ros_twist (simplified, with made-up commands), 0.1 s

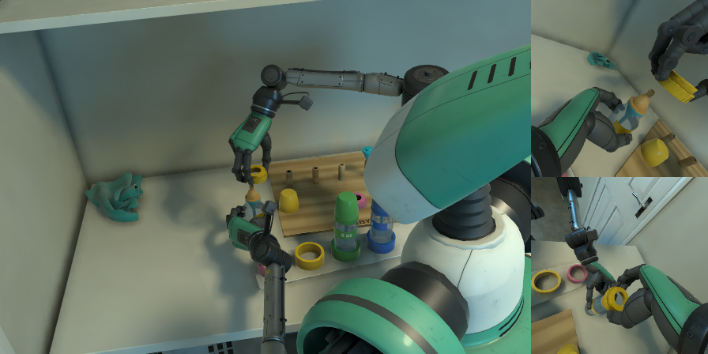R 577 -170 194, 0 0 -100, 0 100 0, 46, tips 16 15 124, 24 74 125, 6 76 125, -10 43 56, -22 41 51. L 589 -161 69, 40 -86 -33, -91 -42 0, 45, tips 16 -15 124, 24 -74 125, 7 -76 125, -10 -43 56, -22 -42 51. Base. Camera -126 545 883, 56 -60 -57, -76 -65 -6

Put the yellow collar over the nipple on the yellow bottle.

right_twist: {linear: {x: 0.016, y: 0.017, z: -0.084}, angular: {x: -0.01, y: -0.05, z: 0.09}}
right_gripper: {position: 0.031}
right_thumb: {thumb_x: 0.000, thumb_y: 0.000, thumb_z: 0.000}
right_index: {index_x: 0.000, index_y: 0.000, index_z: 0.000}
right_middle: {middle_x: 0.000, middle_y: 0.000, middle_z: 0.000}
right_ring: {ring_x: 0.000, ring_y: 0.000, ring_z: 0.000}
right_little: {little_x: 0.000, little_y: 0.000, little_z: 0.000}
left_twist: {linear: {x: 0.000, y: 0.000, z: 0.000}, angular: {x: 0.00, y: 0.00, z: 0.00}}
left_gripper: {position: 0.030}
left_thumb: {thumb_x: 0.000, thumb_y: 0.000, thumb_z: 0.000}
left_index: {index_x: 0.000, index_y: 0.000, index_z: 0.000}
left_middle: {middle_x: 0.000, middle_y: 0.000, middle_z: 0.000}
left_ring: {ring_x: 0.000, ring_y: 0.000, ring_z: 0.000}
left_little: {little_x: 0.000, little_y: 0.000, little_z: 0.000}
cmd_vel: {linear: {x: 0.000, y: 0.000}, angular: {z: 0.00}}
